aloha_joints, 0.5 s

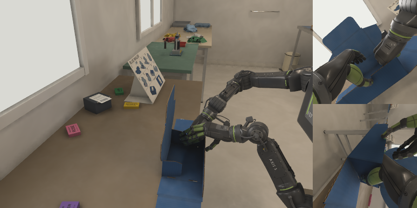R joints 70 40 -87 103 48 -35 -30, 555 -57 827, 71 -3 -70, -1 100 -5, 0, tips 12 34 124, 22 48 125, 4 47 125, -13 47 122, -28 49 109. L joints 16 1 -28 126 -11 -71 17, 497 33 901, 54 -13 -83, -81 19 -56, 70, tips 15 -5 124, 21 -90 126, 4 -90 125, -12 -91 121, -27 -91 108. Torso joints 341. Base. Camera 530 797 1435, 16 -88 -44, -98 -18 0
[0.272, 0.017, -0.497, 2.200, -0.191, -1.240, 0.290, 0.73, 0.015, -0.005, 0.124, 0.021, -0.090, 0.126, 0.004, -0.090, 0.125, -0.012, -0.091, 0.121, -0.027, -0.091, 0.108, 1.229, 0.694, -1.512, 1.797, 0.834, -0.607, -0.518, 0.00, 0.012, 0.034, 0.124, 0.022, 0.048, 0.125, 0.004, 0.047, 0.125, -0.013, 0.047, 0.122, -0.028, 0.049, 0.109, 0.341, 0.000, 0.000, 0.000]

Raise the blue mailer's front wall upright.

[0.272, 0.021, -0.496, 2.195, -0.188, -1.232, 0.290, 0.72, 0.016, -0.007, 0.124, 0.021, -0.090, 0.126, 0.004, -0.090, 0.125, -0.012, -0.091, 0.121, -0.028, -0.093, 0.108, 1.188, 0.687, -1.513, 1.788, 0.776, -0.593, -0.500, 0.00, 0.017, 0.048, 0.120, 0.020, 0.039, 0.121, 0.005, 0.043, 0.123, -0.013, 0.047, 0.122, -0.028, 0.049, 0.109, 0.341, 0.000, 0.000, 0.000]
